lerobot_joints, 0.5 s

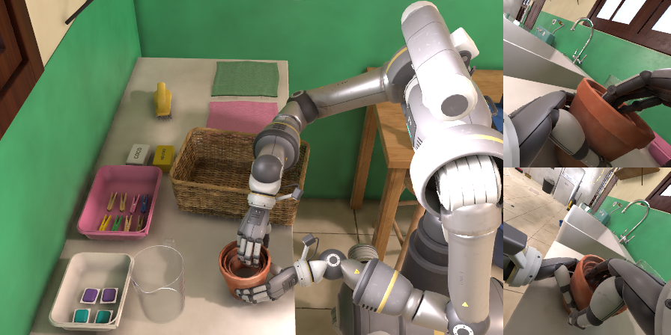R joints 73 18 -77 100 -118 54 -170, 511 141 88, -6 13 -99, 35 93 10, 57, tips 13 4 105, 17 74 105, 3 75 105, -10 75 102, -23 76 91. L joints -2 18 -21 118 -58 -44 152, 539 176 51, 90 -38 -21, -39 -92 -1, 81, tips 12 14 102, 17 -93 101, 3 -87 106, -11 -85 103, -22 -82 89. Torso joints 229. Camera 506 969 1077, 2 -76 -65, -100 -4 0
{"right_j1.pos": 73.5, "right_j2.pos": 17.8, "right_j3.pos": -77.3, "right_j4.pos": 99.7, "right_j5.pos": -118.3, "right_j6.pos": 53.9, "right_j7.pos": -170.2, "right_grip.pos": 71, "right_thumb_x.pos": 12.6, "right_thumb_y.pos": 4.4, "right_thumb_z.pos": 104.6, "right_index_x.pos": 17.3, "right_index_y.pos": 74.3, "right_index_z.pos": 105.2, "right_middle_x.pos": 3.0, "right_middle_y.pos": 74.6, "right_middle_z.pos": 105.3, "right_ring_x.pos": -10.3, "right_ring_y.pos": 74.9, "right_ring_z.pos": 102.1, "right_little_x.pos": -23.3, "right_little_y.pos": 75.9, "right_little_z.pos": 91.4, "left_j1.pos": -1.9, "left_j2.pos": 18.0, "left_j3.pos": -20.9, "left_j4.pos": 117.7, "left_j5.pos": -58.5, "left_j6.pos": -44.0, "left_j7.pos": 152.5, "left_grip.pos": 100, "left_thumb_x.pos": 12.4, "left_thumb_y.pos": 13.7, "left_thumb_z.pos": 101.9, "left_index_x.pos": 17.3, "left_index_y.pos": -93.2, "left_index_z.pos": 100.9, "left_middle_x.pos": 3.1, "left_middle_y.pos": -87.3, "left_middle_z.pos": 105.5, "left_ring_x.pos": -10.7, "left_ring_y.pos": -85.1, "left_ring_z.pos": 102.6, "left_little_x.pos": -22.5, "left_little_y.pos": -82.1, "left_little_z.pos": 88.8, "t1.pos": 229.3}

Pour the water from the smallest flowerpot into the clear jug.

{"right_j1.pos": 76.6, "right_j2.pos": 19.7, "right_j3.pos": -87.1, "right_j4.pos": 98.0, "right_j5.pos": -117.9, "right_j6.pos": 44.1, "right_j7.pos": -168.2, "right_grip.pos": 72, "right_thumb_x.pos": 12.7, "right_thumb_y.pos": 4.1, "right_thumb_z.pos": 104.6, "right_index_x.pos": 17.4, "right_index_y.pos": 74.7, "right_index_z.pos": 105.4, "right_middle_x.pos": 3.0, "right_middle_y.pos": 74.6, "right_middle_z.pos": 105.3, "right_ring_x.pos": -10.4, "right_ring_y.pos": 74.7, "right_ring_z.pos": 102.2, "right_little_x.pos": -23.3, "right_little_y.pos": 76.5, "right_little_z.pos": 91.5, "left_j1.pos": -1.7, "left_j2.pos": 18.0, "left_j3.pos": -20.9, "left_j4.pos": 117.7, "left_j5.pos": -58.1, "left_j6.pos": -44.1, "left_j7.pos": 152.2, "left_grip.pos": 95, "left_thumb_x.pos": 8.1, "left_thumb_y.pos": -10.9, "left_thumb_z.pos": 104.7, "left_index_x.pos": 17.3, "left_index_y.pos": -72.3, "left_index_z.pos": 106.1, "left_middle_x.pos": 4.1, "left_middle_y.pos": -68.3, "left_middle_z.pos": 105.5, "left_ring_x.pos": -10.5, "left_ring_y.pos": -79.9, "left_ring_z.pos": 103.6, "left_little_x.pos": -23.2, "left_little_y.pos": -84.6, "left_little_z.pos": 87.1, "t1.pos": 229.2}
